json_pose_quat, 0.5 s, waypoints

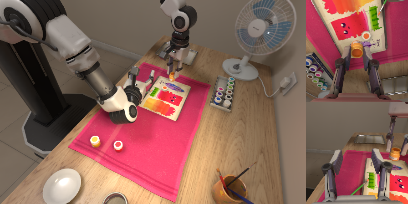R 601 42 899, -18 98 0, 98 18 0, 60. L 701 129 879, 2 0 -100, -94 33 -2, 24. Camera 819 -437 1301, -22 64 -74, 91 41 9
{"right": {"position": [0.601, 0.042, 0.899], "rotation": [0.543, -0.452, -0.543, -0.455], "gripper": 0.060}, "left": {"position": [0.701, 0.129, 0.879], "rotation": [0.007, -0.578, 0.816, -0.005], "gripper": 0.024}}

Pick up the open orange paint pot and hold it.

{"right": {"position": [0.586, 0.128, 0.900], "rotation": [0.542, -0.453, -0.543, -0.455]}, "left": {"position": [0.614, 0.152, 0.962], "rotation": [0.001, -0.742, 0.671, 0.000], "gripper": 0.000}}
